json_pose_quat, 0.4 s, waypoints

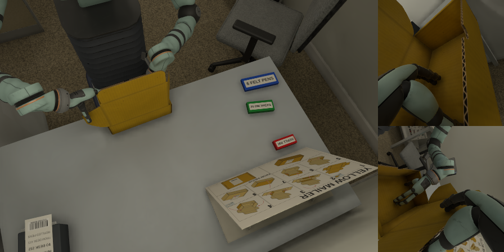R 541 -111 996, 32 32 -89, -34 92 20, 81, tips 12 -9 104, 18 84 105, 4 87 105. L 465 46 813, 2 -1 -100, -60 80 -2, 81, tips 13 7 103, 18 -90 104, 4 -90 105. Base. Camera 958 -45 1760, -32 20 -93, 39 92 6
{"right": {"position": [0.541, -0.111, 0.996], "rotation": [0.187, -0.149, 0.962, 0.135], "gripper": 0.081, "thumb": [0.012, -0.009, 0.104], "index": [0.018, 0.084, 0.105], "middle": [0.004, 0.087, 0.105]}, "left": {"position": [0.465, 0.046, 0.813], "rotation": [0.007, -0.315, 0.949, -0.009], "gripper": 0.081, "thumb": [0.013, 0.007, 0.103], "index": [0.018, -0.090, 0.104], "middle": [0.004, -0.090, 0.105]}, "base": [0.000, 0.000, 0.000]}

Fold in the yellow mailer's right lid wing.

{"right": {"position": [0.527, -0.113, 0.994], "rotation": [0.208, -0.030, 0.971, 0.111], "gripper": 0.050, "thumb": [0.013, 0.007, 0.104], "index": [0.018, 0.069, 0.105], "middle": [0.003, 0.071, 0.105]}, "left": {"position": [0.465, 0.046, 0.803], "rotation": [-0.002, -0.313, 0.950, 0.007], "thumb": [0.014, 0.006, 0.103], "middle": [0.004, -0.091, 0.107]}}
